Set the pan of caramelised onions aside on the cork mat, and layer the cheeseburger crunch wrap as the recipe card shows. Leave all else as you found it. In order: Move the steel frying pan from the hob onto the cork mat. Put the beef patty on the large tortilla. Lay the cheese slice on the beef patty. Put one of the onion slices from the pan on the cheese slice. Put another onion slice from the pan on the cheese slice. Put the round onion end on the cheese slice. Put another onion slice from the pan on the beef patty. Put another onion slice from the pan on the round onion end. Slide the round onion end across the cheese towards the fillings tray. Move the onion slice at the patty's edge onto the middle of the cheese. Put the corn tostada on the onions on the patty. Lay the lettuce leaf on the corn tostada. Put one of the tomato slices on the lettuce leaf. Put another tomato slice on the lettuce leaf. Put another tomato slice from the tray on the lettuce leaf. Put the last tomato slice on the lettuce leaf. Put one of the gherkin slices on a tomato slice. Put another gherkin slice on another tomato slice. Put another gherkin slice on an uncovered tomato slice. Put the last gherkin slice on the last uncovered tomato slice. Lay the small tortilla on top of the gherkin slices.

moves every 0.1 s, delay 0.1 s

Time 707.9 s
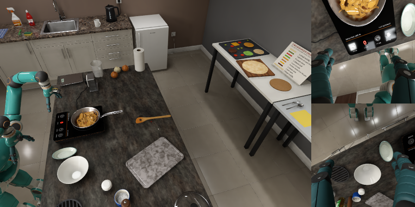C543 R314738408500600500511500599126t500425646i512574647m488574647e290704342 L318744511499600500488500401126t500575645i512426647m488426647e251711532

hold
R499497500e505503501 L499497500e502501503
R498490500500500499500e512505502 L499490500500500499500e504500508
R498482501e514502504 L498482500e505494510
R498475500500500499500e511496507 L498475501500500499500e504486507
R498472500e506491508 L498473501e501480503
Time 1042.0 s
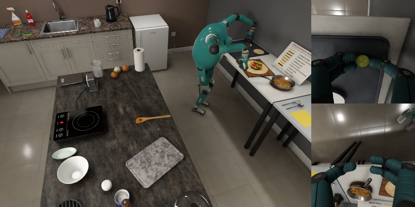C543 R715773661514598484483518597026t500478629i512521631m488521631e633718661 L827819910501600500597499524023t500520629i512480630m488480630e757734905

L499498499
L500497500
L500495500
L498491499
L497487499m500502500
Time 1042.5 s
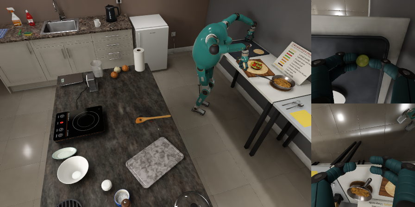C543 R715773661514598484483518597026t500478629i512521631m488521631e633718661 L827818909500600500597500524022t500520629i512481630m488481630e757733905

L496484500
L495484499i500502500
L497490500t500498500m500502499
L499497500
Lm500502499
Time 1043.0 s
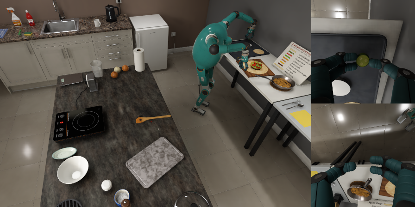C543 R715773661514598484483518597026t500478629i512521631m488521631e633718661 L825811909500600500597500524021t500520629i512481631m488481631e755728907

Lt500497499i500502499
L499499497
L496497484t500498499
L493494470500501500500
L489491457i500501500
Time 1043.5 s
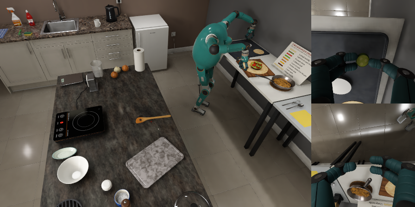C543 R715773661514598484483518597026t500478629i512521631m488521631e633718661 L824810906500600500597500524021t500519629i512482630m488481631e754726907

L486490448500501500500
L485490444500502500500
L486490444500502500500
L486491443
L485492443500502501500
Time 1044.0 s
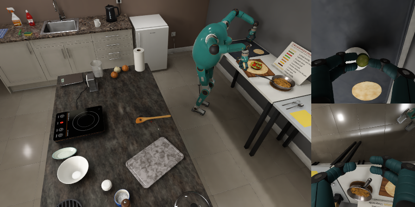C543 R715773661514598484483518597026t500478629i512521631m488521631e633718661 L816804875501600501598499521020t500519629i512482631m488481630e753722906

L485492444
L486492443500501500500e516511489
L486493443500502500500
L485493443
L485495444499501501500
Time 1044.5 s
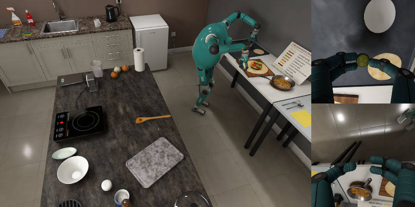C543 R715773661514598484483518597026t500478629i512521631m488521631e633718661 L808800843501600501598499517020t500519629i512482631m488481630e763729899

L486495444499502500500
L486495443500502500500
L485496443t500499499m500501500
L485497443500501500500
L485497443500502500500e523511454
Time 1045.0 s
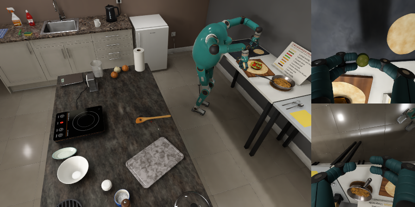C543 R715773661514598484483518597026t500478629i512521631m488521631e633718661 L800797812501600501599499515021t500519629i512482631m488481631e778740880

L485497444500502500500
L486497444500502500500
L486498443
L485499443500501500500
L485500443500502500500
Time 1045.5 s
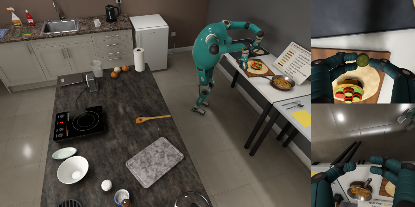C543 R715773661514598484483518597026t500478629i512521631m488521631e633718661 L792796780501600502599498512021t500519629i512482631m488481631e786745850

L485500443500502500500
L486500443499502499500
L486501444
L485502444500501500500
L486502445500502500500
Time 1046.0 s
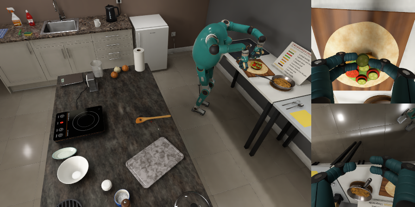C543 R715773661514598484483518597026t500478629i512521631m488521631e633718661 L785796751502600502600498509021t500519629i512482631m488481631e784745825

L488502454
L491502466
L495501482
L499500495
hold
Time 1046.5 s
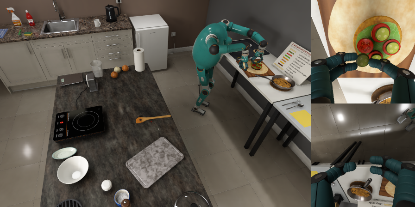C543 R715773661514598484483518597026t500478629i512521631m488521631e633718661 L779797730502600502600498507021t500519629i512482631m488481631e776744803

hold
hold
hold
L502505506
L503510512
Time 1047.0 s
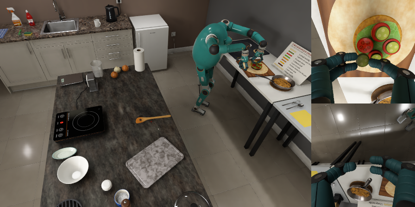C543 R715773661514598484483518597026t500478629i512521631m488521631e633718661 L779797730502600502600498507021t500519629i512482631m488481631e776744803

L504512513
L503511510500501500500
L501510506
L500510502
L500506500
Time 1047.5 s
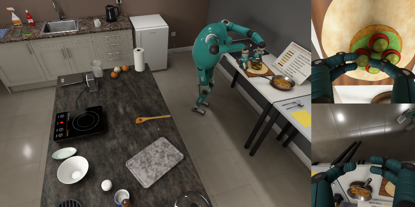C543 R715773661514598484483518597026t500478629i512521631m488521631e633718661 L781804735502600502600498506021t500519629i512482631m488481631e779748809

hold
hold
Lt500499500
hold
Lt500501500i500499500m500499500
Lt500502500i500497500m500497500
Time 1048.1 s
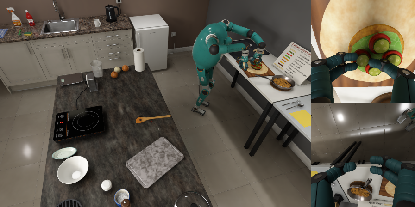C543 R715773661514598484483518597026t500478629i512521631m488521631e633718661 L781804735502600502600498506021t500520629i512482631m488481631e779748809

Lt500504500i500496500m500496500
Lt500509501i500491500m500491500
hold
Lt500505500
hold
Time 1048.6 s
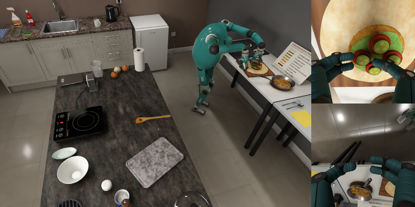C543 R715773661514598484483518597026t500478629i512521631m488521631e633718661 L781804735502600502600498506037t500528630i512473631m488473631e779748809

hold
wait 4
L500498500
L501487502
L503476506
L512478520500503500500
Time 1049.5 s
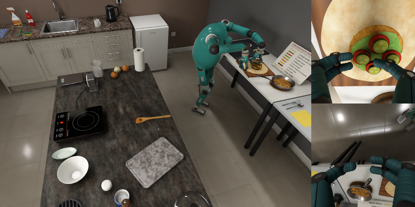C543 R715773661514598484483518597026t500478629i512521631m488521631e633718661 L781800736502600501600498506040t500529630i512472631m488472631e780745810

L522486535500506500500
L528491545500508501500
L529494548500508501500
L529494548500508500500
L529494548500508500500
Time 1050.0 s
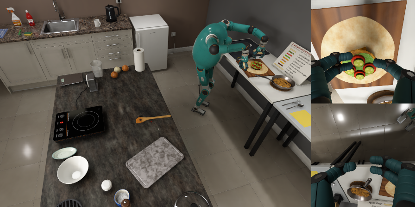C543 R716773661514598484483518597026t500478629i512521631m488521631e633718661 L793794754502600501600498496040t500529630i512472631m488472631e785743828

L529494548500508501500
L529495548500508501500
L529495547501508500500
L530494547500508500500
L529494548500508500500
